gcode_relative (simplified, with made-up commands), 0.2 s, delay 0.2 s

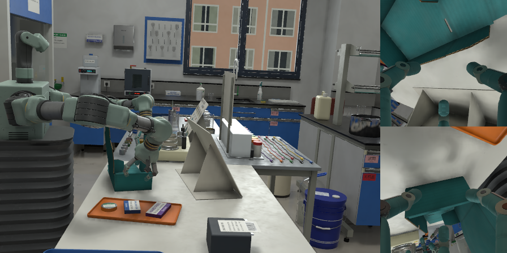R 460 -229 947, -25 53 -81, -78 39 49, 74, tips 0 -45 147, 39 23 146, -39 23 146. L 545 55 964, 2 -50 -87, -4 87 -50, 78, tips 0 47 147, 40 -23 147, -41 -23 146. Base. Camera 278 -1675 1389, 25 95 -17, 97 -25 5

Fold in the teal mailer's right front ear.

T1 G91 G1 X0.6 Y5.3 Z-15.9 A0.0 B0.0 C0.0 S74.0
T2 G91 G1 X-0.9 Y0.0 Z-10.8 A0.0 B0.0 C0.0 S77.4
